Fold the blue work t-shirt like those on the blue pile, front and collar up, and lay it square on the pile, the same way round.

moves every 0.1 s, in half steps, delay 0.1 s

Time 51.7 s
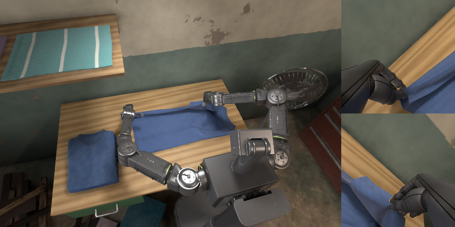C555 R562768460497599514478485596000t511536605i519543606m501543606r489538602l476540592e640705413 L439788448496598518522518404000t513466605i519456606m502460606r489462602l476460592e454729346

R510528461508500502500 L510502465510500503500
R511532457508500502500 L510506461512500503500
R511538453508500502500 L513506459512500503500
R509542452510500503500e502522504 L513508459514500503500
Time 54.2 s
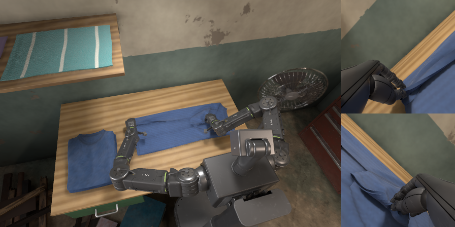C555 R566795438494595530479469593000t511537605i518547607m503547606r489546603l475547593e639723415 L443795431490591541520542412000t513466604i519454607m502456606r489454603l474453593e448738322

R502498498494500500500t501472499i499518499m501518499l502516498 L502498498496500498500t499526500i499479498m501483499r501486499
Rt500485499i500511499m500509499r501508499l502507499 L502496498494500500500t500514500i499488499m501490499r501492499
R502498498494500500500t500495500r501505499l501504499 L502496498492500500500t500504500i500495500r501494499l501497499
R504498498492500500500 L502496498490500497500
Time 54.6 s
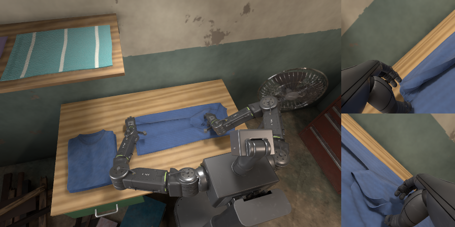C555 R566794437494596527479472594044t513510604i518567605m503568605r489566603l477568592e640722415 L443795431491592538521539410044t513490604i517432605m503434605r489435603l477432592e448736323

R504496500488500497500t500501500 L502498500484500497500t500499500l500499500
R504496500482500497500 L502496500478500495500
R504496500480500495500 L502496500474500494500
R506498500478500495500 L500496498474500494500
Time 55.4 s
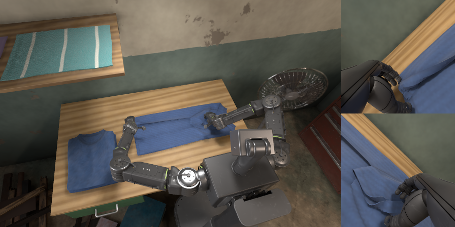C555 R567794437498599510478490597044t513511604i518568605m503568605r490568602l477570591e641719414 L442795430496598517522518404044t513489604i518432606m503432605r490432602l477430592e448729330

R504496500486498497500 L502496498484500497500
R504498500490500497500e496486500 L502496498488500497500
R504498500494500500500
L502498498496500500500
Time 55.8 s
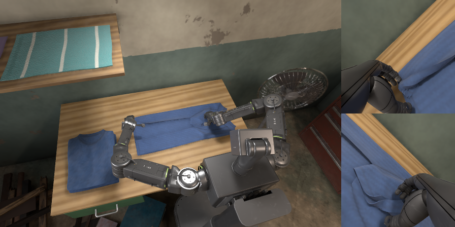C555 R567794437500600501477499597044t513511604i518568605m503568605r490568602l477570591e642716414 L442795430499600507522507403044t513489604i518432606m503432605r490432602l477430592e449728333

hold
hold
hold
R502502500498500500500 L504500500496500500500
R504504502496500500500 L504502502494500500500
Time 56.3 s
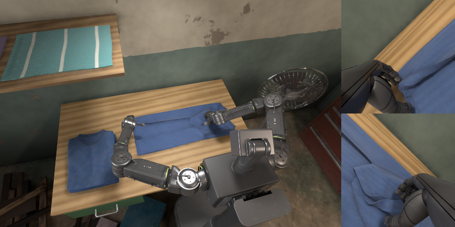C555 R568794437499600500477499597044t513511604i518568605m503568605r490568602l477570591e642716414 L442795430499600505522505403044t513489604i518432606m503432605r490432602l477430592e449728334

R506506504494500498500 L504502504492500498500
R508506506492500498500 L504504504490500497500
R508508504490500497500 L502504504488500497500
R506506504488500497500 L502506504486500497500
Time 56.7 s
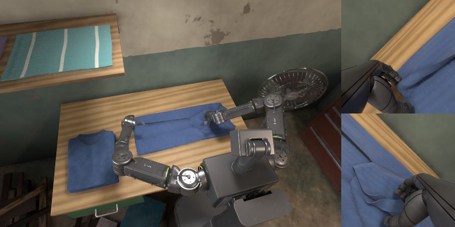C555 R568795438500600497477503597044t513511604i518568605m503568605r490568602l477570591e642716414 L443796430500600501522501403044t513489604i518432606m503432605r490432602l477430592e450728336

R504506502488502497500 L502504502486500497500
R504504500490502497500 L504504500486500497500
R504504492492500498500 L504502494490500499500
R507502484 L507500486
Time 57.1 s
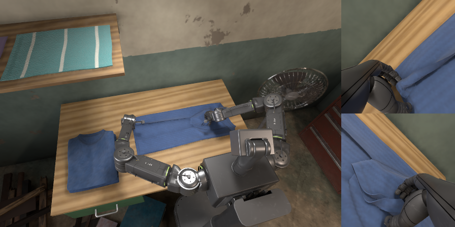C555 R569796439502600491478509597044t513511604i518568605m503568605r490568602l477570591e642716414 L443797431502600493522493403044t513489604i518432606m503432605r490432602l477430592e451728340

R510502471496500500500 L508498474496500500500
R510500461496500500500m500499500 L510498467e491492477
R513500453 L512498461e490492471
R513500451496500500500 L511500459498500500500e490492467
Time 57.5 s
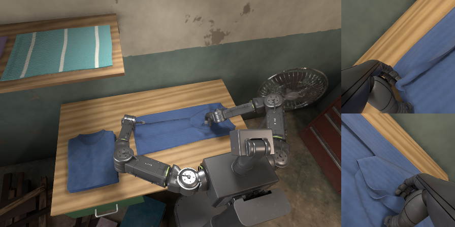C555 R570796435503599488478512597044t513511604i518568605m503568605r490568602l477570591e643716414 L443797428502600490522490403044t513489604i518432606m503432605r490432602l477430592e450727338

R513500451 L511498459e490494467
R513500453496500498500e504496500 L510500461e490494471
R513500455496500498500e500494500 L510498465
R513500457496500498500 L510498469
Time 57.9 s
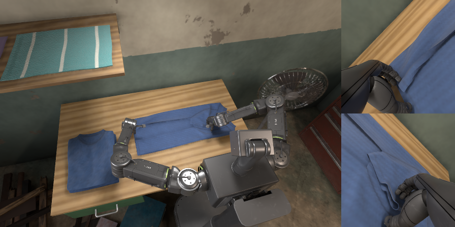C555 R572797426503599486478514597044t513511604i518568605m503567605r490568602l477570591e644716413 L445798421502599490522490403044t513489604i518432606m503432605r490432602l477430592e448726331

R511500457496500500500 L510498469
R511500459496500500500 L510498471
R510498463496500500500 L508498472
R510498467 L508496474
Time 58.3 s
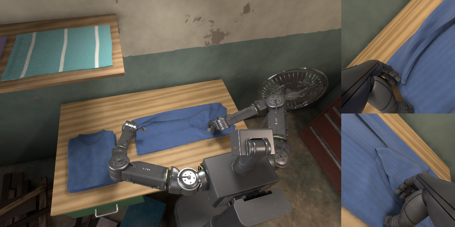C555 R573797420504599485478516596044t513511604i518568605m503567605r490568602l477570591e645716413 L446798416502599490522489403044t513489604i518432606m503432605r490432602l477430592e447725327

R508494472496500500500 L507492476
R507490478496500500500 L507488478
R505484482496500498500 L507482480
R505478484496500498500 L507478482
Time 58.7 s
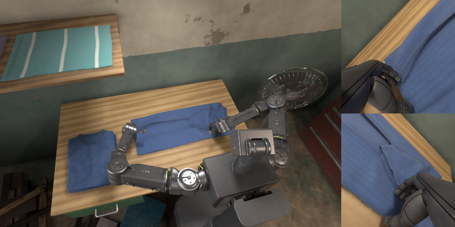C555 R574796415504598482478518596044t513511604i518568605m503567605r490568602l477570591e646716413 L447797412502599490522489403044t513489604i518432606m503432605r490432602l477430592e446725323

R505476486 L505474484
R505476488496500500500 L505474486
R505476490 L505474490
R502480494 L504478492
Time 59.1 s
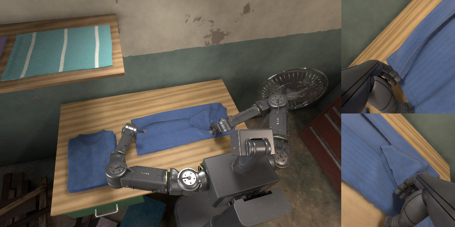C555 R575792413505598480478520596044t513511604i518568605m503567605r490568602l477570591e647714413 L447793410502599490522489403044t513489604i518432606m503432605r490432602l477430592e446724320

R502486496
L502492496
hold
hold
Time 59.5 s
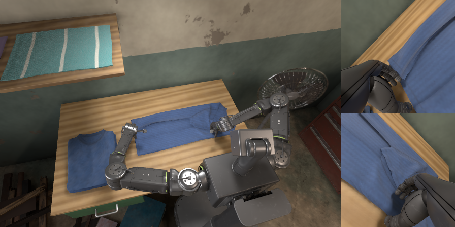C555 R575790412505598480478521595044t513511604i518568605m503567605r490568602l477570591e647713412 L448791409502599490522489403044t513489604i518432606m503432605r490432602l477430592e446723319

hold
R502492502500498500500 L502492496500502500500
R500484508502494500500e502484496 L504486494502506500500
R499474516504492502500e506478494 L504480492502510500500
R497470522506490502500 L507476488502512500500
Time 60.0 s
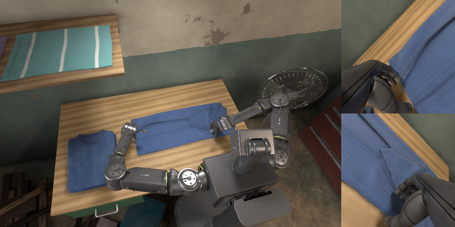C555 R575789413505598480477520595044t513511604i518568605m503567605r490568602l477570591e647712412 L448790409502599490521490403044t513489604i518432606m503432605r490432602l477430592e446723318

R494464532506488502500 L507470486504514500500
R491464542506486502500 L507470484504516502500
R491466552506484502500 L507470480504520502500
R488472563508482502500 L509472479504522500500
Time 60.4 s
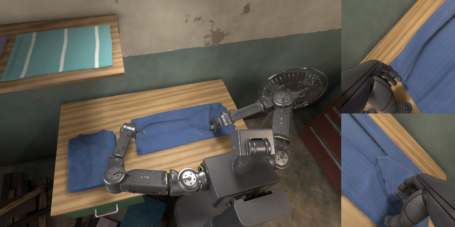C555 R573782420505599484469517593044t513511604i518568605m503567605r490568602l477570591e649708411 L449785406501600492511492401044t513489604i518432606m503432605r490432602l477430592e446723314

R485478575508476504500 L512474475504526500500
R483484587510470507500e506496496 L512478473504528498500
R480488603510464507500 L514480471504530498500
R477490615510462507500 L514480467504532498500
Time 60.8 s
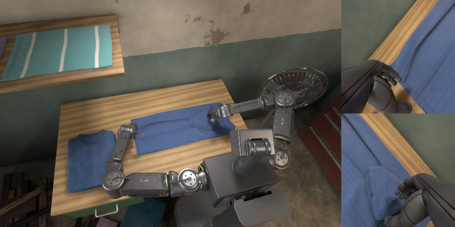C555 R570780432505599488456513589044t513511604i518568605m503567605r490568602l477570591e650707410 L450782403500600494498494400044t513489604i518432606m503432605r490432602l477430592e446723309

R474490625510464507500 L514482465506532498500
R474490631509464509500 L514484465506530498500
R474492635509466509500e455522517 L514488465504528498500
R476494635509468509500 L516490467504526498500
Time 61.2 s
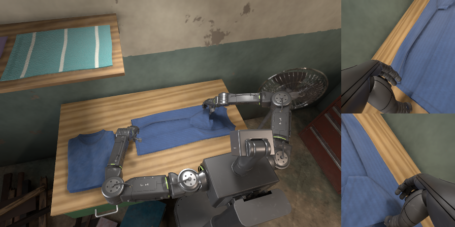C555 R565778455504600493436507577044t513511604i518568605m503567605r490568602l477570591e645710412 L452779397500600497478497402044t513489604i518432606m503432605r490432602l477430592e446724302

R476496627510472507500 L516492469504524500500
R477498617510476507500 L514494471502520500500
R480498601508480504500 L512496475502518500500
R483500583506484504500 L509496479502514498500
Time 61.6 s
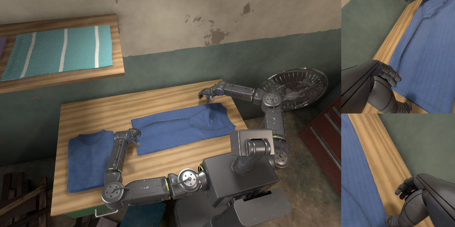C555 R561778475501600498425503567044t512511604i518568605m503567605r490568602l477570591e635717415 L454778392499600499466499406044t513489604i518432606m503432605r490432602l477430592e447724298

R489502551
R494502526504494502500 L506498492
L504498496500502500500
hold
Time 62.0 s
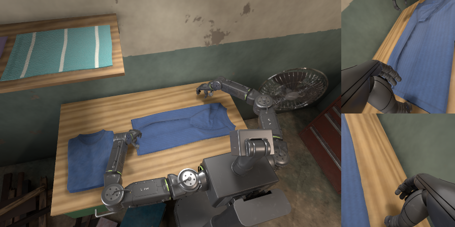C555 R560778482500600499422501563044t512511604i518568605m503567605r490568602l477570591e630721416 L455778391500600500463500407044t513489604i518432606m503432605r490432602l477430592e447724296

hold
L502498498
hold
L504498500 B500500501
L506498502 B500500503
L508498506500502500500 B500500504
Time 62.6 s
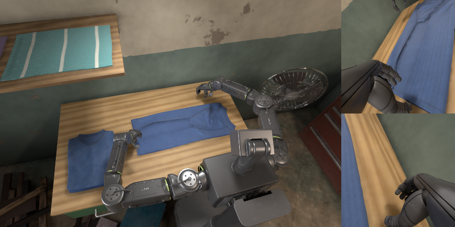C555 R559778482500600500422500563044t512511604i518568605m503567605r490568602l477570591e629721416 L455778390500600500463500407044t513489604i518432606m503432605r490432602l477430592e447724296

L509498509 B501500505
L513498511500504500500 B501500506
L515498513500504500500 B501500508
L517498515500504500500 B501500509
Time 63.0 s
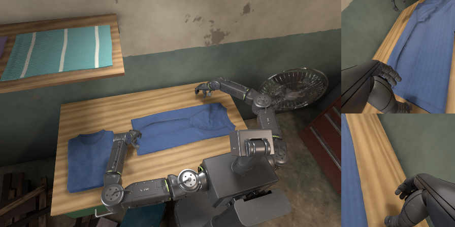C555 R557778482500600500421500562044t512511604i518568605m503567605r490568602l477570591e628721417 L455778390500600500463500407044t513489604i518432606m503432605r490432602l477430592e447724296

L517498517500506500500 B501500511
L521498521500506500500 B501500512
L523498523500506500500 B502500513
L525498526500506500500 B502501513
